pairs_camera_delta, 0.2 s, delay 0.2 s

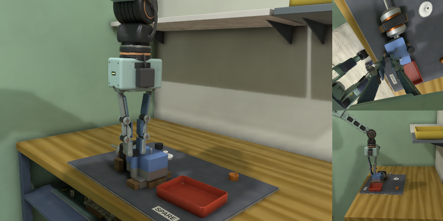R -67 73 624, -3 98 19, 83 -8 56, 17. Base. Camera 288, 3 -98 -19

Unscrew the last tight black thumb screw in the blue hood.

position x=+0 y=+1 z=+0 rotation rx=+1.3 ry=-50.6 rz=-9.4 grip=-6
